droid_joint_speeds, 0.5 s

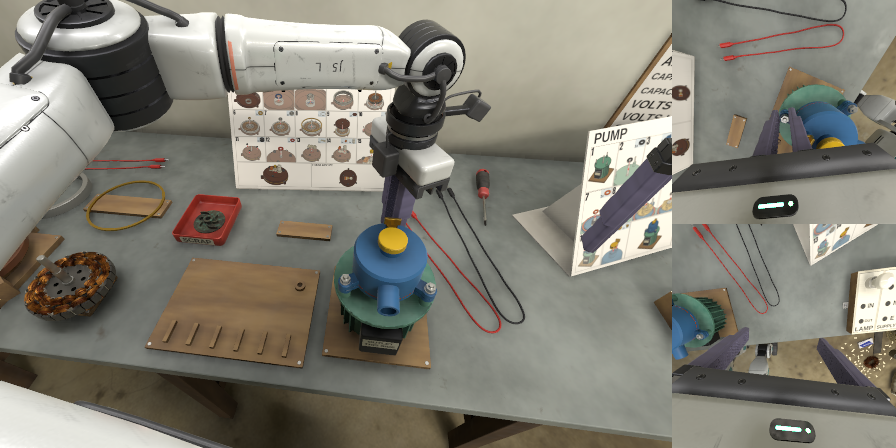R joints 102 57 -83 103 -80 105 -126, 441 -287 278, 0 0 -100, -11 -99 0, 128. L joints 99 10 -99 76 -80 85 12, 504 18 181, 0 0 -100, -79 -62 0, 18. Torso joints 373. Base. Head 15 48. Camera 146 21 560, 65 17 -74, 26 -97 0

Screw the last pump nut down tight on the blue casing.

[0.00, 0.00, 0.00, 0.00, 0.00, 0.00, 0.00, 0.00, 0.07, 0.01, -0.11, -0.01, 0.09, -0.06, 1.40, 0.86, 0.001, 0.000, 0.000, 0.000, 0.00, 0.00]
